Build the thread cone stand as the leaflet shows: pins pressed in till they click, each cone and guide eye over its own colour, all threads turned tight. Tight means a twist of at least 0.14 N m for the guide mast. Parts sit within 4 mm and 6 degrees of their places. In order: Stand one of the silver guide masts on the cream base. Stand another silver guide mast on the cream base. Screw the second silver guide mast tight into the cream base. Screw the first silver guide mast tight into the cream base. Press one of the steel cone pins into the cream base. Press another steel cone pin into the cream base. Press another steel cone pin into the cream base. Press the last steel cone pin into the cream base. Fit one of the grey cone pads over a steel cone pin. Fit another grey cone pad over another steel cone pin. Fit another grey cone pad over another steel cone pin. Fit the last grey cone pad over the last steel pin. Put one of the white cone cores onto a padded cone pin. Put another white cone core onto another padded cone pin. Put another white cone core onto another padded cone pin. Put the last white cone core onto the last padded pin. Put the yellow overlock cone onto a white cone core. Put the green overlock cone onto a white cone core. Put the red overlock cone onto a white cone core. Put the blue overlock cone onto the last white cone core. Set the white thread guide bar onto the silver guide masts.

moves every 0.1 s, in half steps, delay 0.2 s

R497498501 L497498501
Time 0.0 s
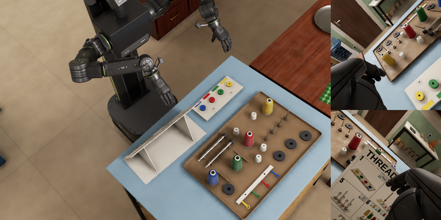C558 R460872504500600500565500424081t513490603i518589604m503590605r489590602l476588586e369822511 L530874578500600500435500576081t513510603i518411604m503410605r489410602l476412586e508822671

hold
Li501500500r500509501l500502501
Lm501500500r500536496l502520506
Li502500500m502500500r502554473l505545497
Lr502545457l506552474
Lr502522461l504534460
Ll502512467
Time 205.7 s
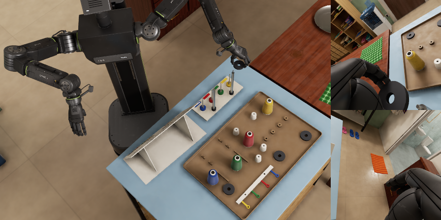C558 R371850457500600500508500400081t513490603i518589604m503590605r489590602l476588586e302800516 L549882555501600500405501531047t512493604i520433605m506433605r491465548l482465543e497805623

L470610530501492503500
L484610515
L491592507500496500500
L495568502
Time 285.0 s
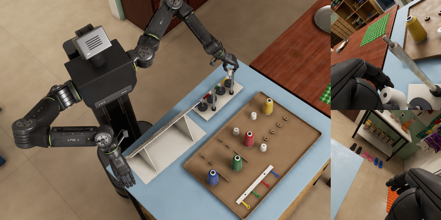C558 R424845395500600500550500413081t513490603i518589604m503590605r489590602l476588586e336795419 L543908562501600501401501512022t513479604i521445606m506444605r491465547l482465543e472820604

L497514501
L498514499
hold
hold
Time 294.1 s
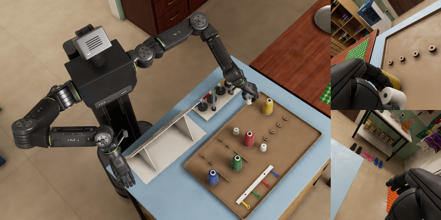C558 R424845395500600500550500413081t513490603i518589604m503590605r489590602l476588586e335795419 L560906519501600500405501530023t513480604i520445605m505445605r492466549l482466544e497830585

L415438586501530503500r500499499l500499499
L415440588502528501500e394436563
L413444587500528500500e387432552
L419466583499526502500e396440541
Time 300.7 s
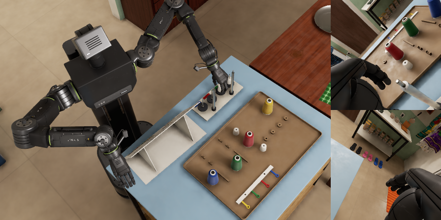C558 R424845395500600500550500413081t513490603i518589604m503590605r489590602l476588586e336795419 L527893521502600502440500580042t512488605i520434606m506433605r492466555l482467550e480819599

L554504381497530501500e597552416
L554522386498528499500
L552546393498528499500
L546572410498526499500
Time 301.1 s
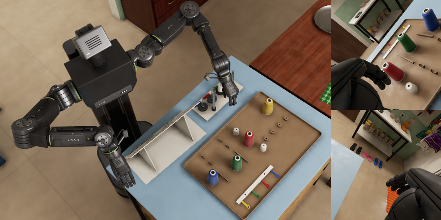C558 R424845395500600500550500413081t513490603i518589604m503590605r489590602l476588586e336795419 L537894501500600501456499590042t512488605i520434606m506433605r492466555l482467550e497827585

L536594430498524499500
L523610455499522497500
L513612477499518497500
L505598491499512497500
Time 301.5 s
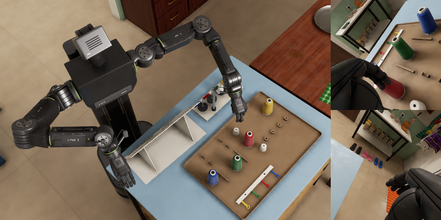C558 R424845395500600500550500413081t513490603i518589604m503590605r489590602l476588586e335795419 L544908487499600500470499595042t512488605i520434606m506433605r492466555l482467550e507835570

L502576501
L501544504
L499520504501500498500
hold
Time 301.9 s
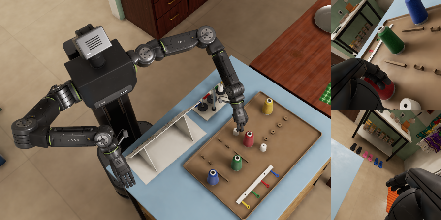C558 R424845395500600500550500413081t513490603i518589604m503590605r489590602l476588586e335795419 L545923485499600500475500597042t512488605i520434606m506433605r492466555l482467550e509841563

hold
hold
L497512503
L495530502
L495546502
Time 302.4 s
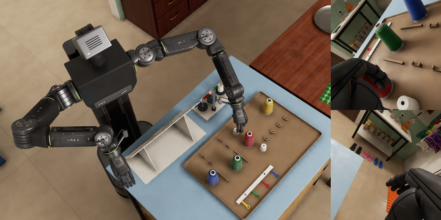C558 R423845395500600500550500413081t513490603i518589604m503590605r489590602l476588586e335795419 L545924485500600500475500597042t512488605i520434606m506433605r492466555l482467550e510841563

L495552502
L497548503
L497538501
L497522501
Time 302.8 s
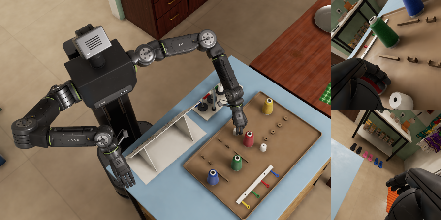C558 R424845395500600500550500413081t513490603i518589604m503590605r489590602l476588586e335795419 L545932486499600500475500597042t512488605i520434606m506433605r492466555l482467550e510845560

hold
hold
hold
Lt500497500i500503500m500502500
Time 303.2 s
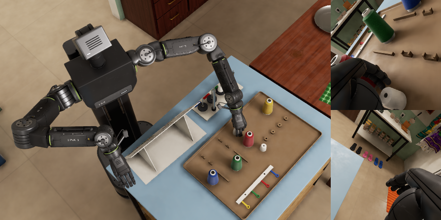C558 R424845395500600500550500413081t513490603i518589604m503590605r489590602l476588586e335795419 L545936486500600500475500597042t512488605i520434606m506433605r492466555l482467550e510846559

Lt500495500i500505500m500505500
Lt500495500i500506500
Lt500495500i500506500m500505500
Lt500495500i500506500m500505500
Li500506500m500505500
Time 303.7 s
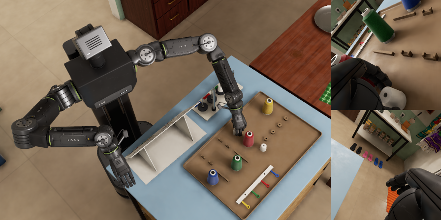C558 R424845395500600500550500413081t513490603i518589604m503590605r489590602l476588586e335795419 L545936486500600500475500597033t513483605i520439606m506438605r492466555l482467550e510846559

Lt500496500i500506500m500505500
Lt500495500i500502500m500505500
Lt500499499i500502499m499500500
Lt500494498i500504498m500501499
Lt501490497i499507498m500504498r500500498l501500498
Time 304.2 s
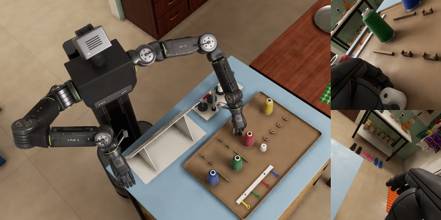C558 R424845395500600500550500413081t513490603i518589604m503590605r489590602l476588586e335795419 L545936486500600500475500597024t513480605i520444606m506443606r492466555l482467550e510846559

Lt501486497m500506498
L497494501t501487497r500500497
L497474501i499507498l500500498
L499448508500496500500t501489497r500500498
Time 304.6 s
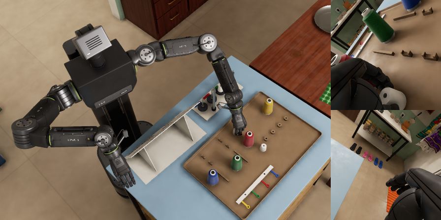C558 R424845395500600500550500413081t513490603i518589604m503590605r489590602l476588586e335795419 L545936486500600500475500597022t512479604i520445605m505443605r492466554l482467548e510846559

L502422524500492500500r500500498l500500498
L503406546500490500500
L505404568500488500500r499500498l500499498
L503410584500486500500
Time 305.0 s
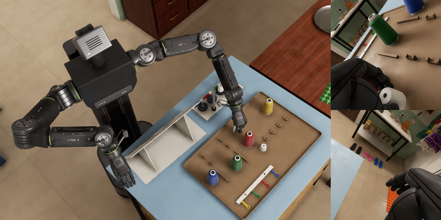C558 R424845395500600500550500413081t513490603i518589604m503590605r489590602l476588586e335795419 L545927488500600500472500596022t512479604i520445605m505444605r492466551l482467546e509840566

L492418593500484500500r500500498l500499498e455446583
L475422597500482500500e444444584
L456430597499482502500
L442434594499482502500r500499499l500499499
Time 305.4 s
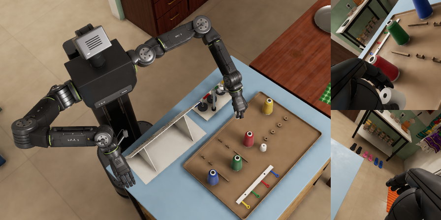C558 R424845395500600500550500413081t513490603i518589604m503590605r489590602l476588586e335795419 L545912502501600500464500593022t512479604i520445605m505444605r492466549l482466544e501829580

L431440590499482502500
L424444587501482503500
L418446585501482503500
L417452582501484503500r499499499
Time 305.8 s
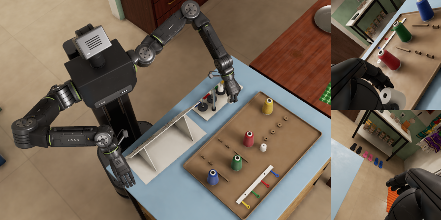C558 R423845395500600500550500413081t513490603i518589604m503590605r489590602l476588586e335795419 L536900519501600500454500589022t512479604i520445605m505444605r492465548l482465543e487817593

L419468577499486502500
L426488569499488502500e414464532
L446514548501490503500e451480516
L468530529501492503500
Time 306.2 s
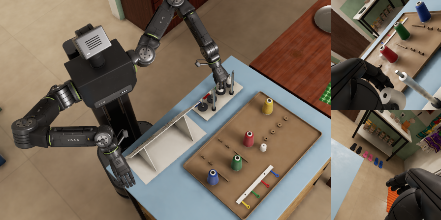C558 R423845395500600500550500413081t513490603i518589604m503590605r489590602l476588586e336795419 L522893533500600500446500584022t512479604i520445605m505444605r491464547l482465543e470807601

L485528512
L494516504
hold
hold
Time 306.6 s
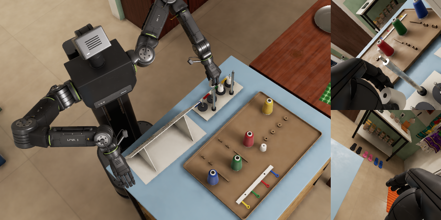C558 R424845395500600500550500413081t513490603i518589604m503590605r489590602l476588586e336795419 L517897537500600500442500581022t512479604i520445605m505444605r491464547l482465543e468807602

hold
hold
L499520502499500497500
L499542502499500496500
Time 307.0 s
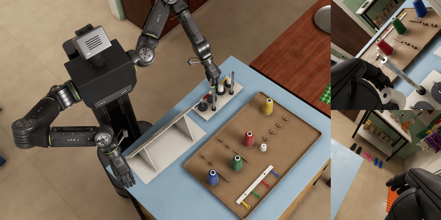C558 R423845395500600500550500413081t513490603i518589604m503590605r489590602l476588586e336795419 L517898537499600500442499581022t512479604i520445605m505444605r491464547l482465543e468807602

L497554501498500495500
L497550501498500495500
L497534501
L498520499
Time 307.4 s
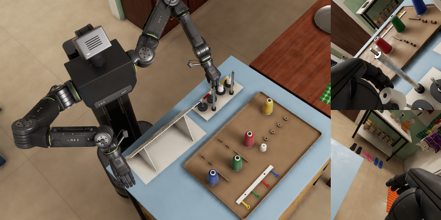C558 R424845395500600500550500413081t513490603i518589604m503590605r489590602l476588586e336795419 L517905538501600499442501581022t512479604i520445605m505444605r491464547l482465543e469816604

L498512499
L498512499
L497512501
L497514501
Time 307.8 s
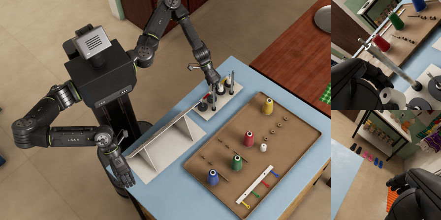C558 R424845395500600500550500413081t513490603i518589604m503590605r489590602l476588586e336795419 L517909537502600499442502581022t512479604i520445605m505444605r491464547l482465543e469820605

hold
L497504501
hold
hold
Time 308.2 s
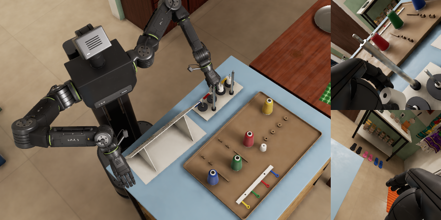C558 R423845395500600500550500413081t513490603i518589604m503590605r489590602l476588586e336795419 L517911537502600499442502581022t512479604i520445605m505444605r491464547l482465543e469822605

Lt502488498m500506498
L497502501
L497520501
L497544501
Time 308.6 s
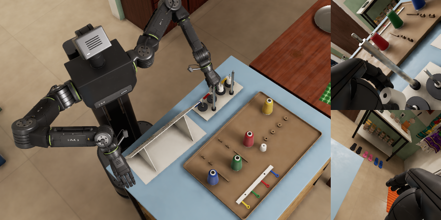C558 R423845395500600500550500413081t513490603i518589604m503590605r489590602l476588586e336795419 L517911537502600499442502581022t513479605i520445605m505444605r491464547l482465543e469822605

L497562501
L497570501
L496560501
L496544501
